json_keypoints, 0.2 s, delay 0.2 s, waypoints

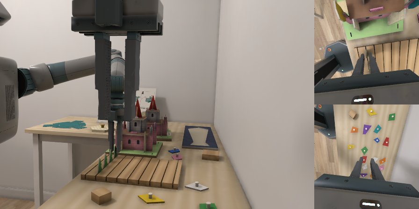R 561 -458 288, 0 0 -100, 96 -27 0, 30. L 495 110 55, 0 0 -100, 97 -23 0, 18. Base. Camera 600 -832 340, 6 99 -11, 100 -6 3
{"right": {"points": [560.8, -457.9, 408.1, 536.6, -451.5, 288.1, 584.8, -465.0, 288.1]}, "left": {"points": [495.2, 109.9, 175.2, 513.5, 105.8, 55.2, 476.8, 114.5, 55.2]}, "base": [0.0, 0.0, 0.000]}

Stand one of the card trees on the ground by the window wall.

{"right": {"points": [561.2, -457.9, 408.4, 536.9, -451.4, 288.4, 585.2, -464.9, 288.4]}, "left": {"points": [494.9, 109.7, 175.9, 504.5, 107.7, 55.9, 485.1, 112.3, 55.9]}, "base": [0.2, 0.4, 0.000]}
